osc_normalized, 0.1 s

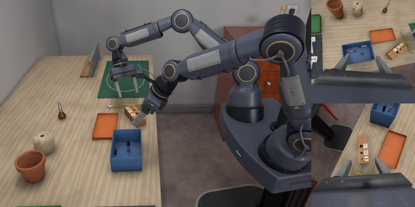R 549 -327 106, -16 49 -86, 95 31 0, 72. L 541 -34 184, 52 -22 -83, -40 -92 0, 80. Camera 644 754 746, -17 -82 -54, -98 20 1

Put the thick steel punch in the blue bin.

[0.004, -0.003, 0.049, 0.000, 0.000, 0.000, -0.31, 0.000, 0.000, 0.000, 0.000, 0.000, 0.000, -0.46]
